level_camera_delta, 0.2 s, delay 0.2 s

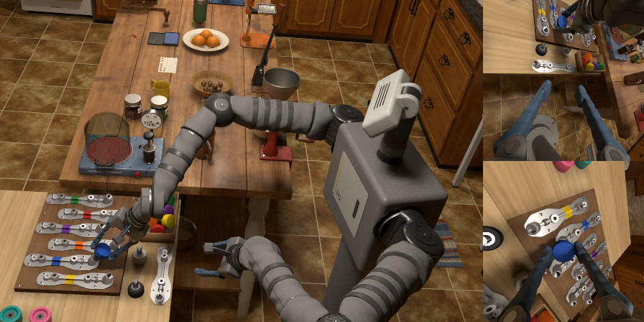R -291 1318 1108, -57 82 0, -80 -56 20, 46. L 9 1224 1010, -52 70 48, 27 -40 87, 53. Camera 1346, 6 65 76, 100 -9 0

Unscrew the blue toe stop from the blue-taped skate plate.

R501496500505492500491 L500500500
